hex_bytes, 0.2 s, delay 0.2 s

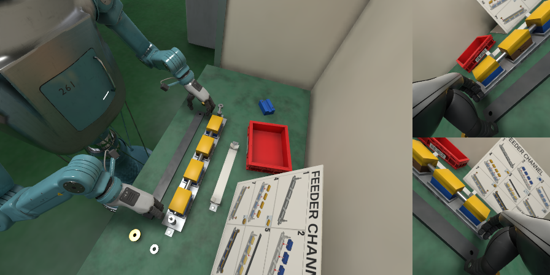R -160 589 137, 0 100 0, 94 0 -35, 57, tips 15 11 124, 21 83 125, 4 83 125. L -12 592 535, 0 100 0, -94 0 35, 57, tips 15 -11 124, 21 -83 126, 4 -83 125. Base. Camera 634, 2 83 56, 100 -3 0

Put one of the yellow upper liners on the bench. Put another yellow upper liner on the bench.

9E890D78080080080050C80080080080080080080080080089970370F80080080050A800800800800800800800800800800800800
